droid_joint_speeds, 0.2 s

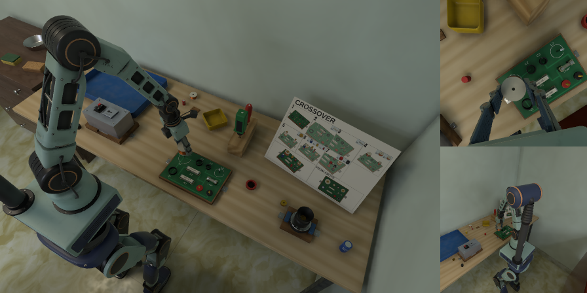R joints 22 25 2 128 -4 19 5, 417 -147 101, 13 -6 -99, -37 -93 1, 53. Torso joints 387. Base. Camera -121 -591 1010, 54 27 -80, 46 -89 1

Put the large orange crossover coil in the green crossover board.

[-0.10, 0.03, -0.09, 0.12, -0.05, -0.19, 0.08, 0.68, 0.000, 0.000, 0.000, 0.00]
